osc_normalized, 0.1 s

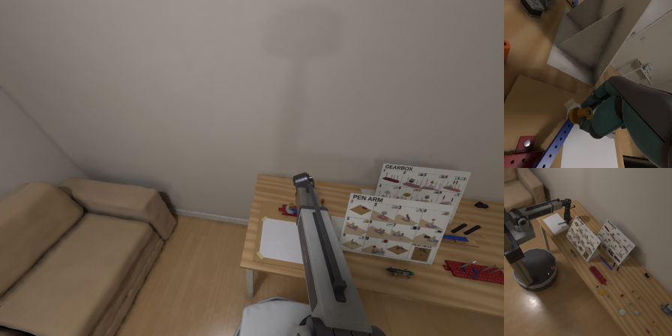R 547 -57 76, -17 8 -98, -45 -89 0, 16, tips 14 31 122, 23 62 123, 7 63 123, -8 29 64, -17 31 56. Base. Camera 36 184 872, 72 11 -68, 16 -99 0

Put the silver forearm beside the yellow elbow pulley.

[0.000, -0.004, -0.014, 0.000, 0.000, 0.000, 0.99, 0.004, 0.007, -0.007, -0.002, -0.007, -0.006, -0.004, -0.011, -0.006, 0.000, 0.000, 0.000, 0.000, 0.000, 0.000, 0.000, 0.000, 0.000]
